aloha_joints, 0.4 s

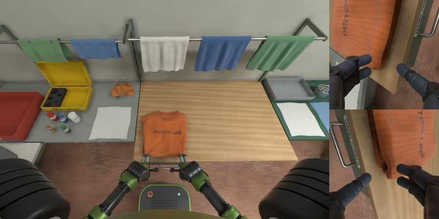R joints -35 -29 102 5 -67 33, 312 -101 889, 67 9 -74, 74 -8 66, 40, tips 0 -29 146, 12 28 147, -12 28 147. L joints -34 -29 102 5 -67 32, 312 102 889, 67 -9 -74, -75 -8 -66, 39, tips 0 29 146, 12 -28 146, -12 -28 147. Torso joints 843. Base. Head 0 58. Camera 100 0 1834, 53 0 -85, 0 -100 0
[-0.594, -0.512, 1.779, 0.094, -1.174, 0.566, 0.31, 0.000, 0.029, 0.146, 0.012, -0.028, 0.146, -0.012, -0.028, 0.147, -0.602, -0.513, 1.781, 0.088, -1.172, 0.568, 0.32, 0.000, -0.029, 0.146, 0.012, 0.028, 0.147, -0.012, 0.028, 0.147, 0.843, 0.000, 0.000, 0.000, 0.000, 1.011]

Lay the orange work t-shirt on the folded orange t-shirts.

[-0.591, -0.571, 1.899, 0.092, -1.234, 0.568, 0.32, 0.000, 0.029, 0.146, 0.012, -0.029, 0.147, -0.012, -0.028, 0.147, -0.595, -0.571, 1.899, 0.087, -1.232, 0.566, 0.32, 0.000, -0.030, 0.146, 0.012, 0.029, 0.146, -0.012, 0.029, 0.146, 0.843, 0.000, 0.000, 0.000, 0.000, 1.011]
